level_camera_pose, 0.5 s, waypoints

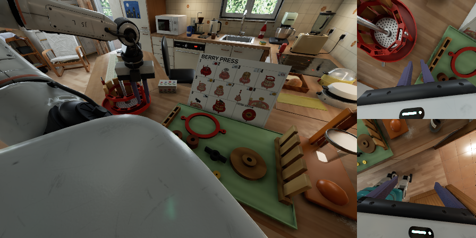R 369 125 -181, 0 100 0, 53 0 -85, 128. L -156 324 457, -2 99 10, 99 0 17, 27. Base. Head 58 44. Camera 472, 0 69 72, 100 0 0
R592531205500600500553500415128 L461581364498599510599500517027 B500500500 E500500

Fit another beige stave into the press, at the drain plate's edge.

L489586354500599516600500504031 E499500
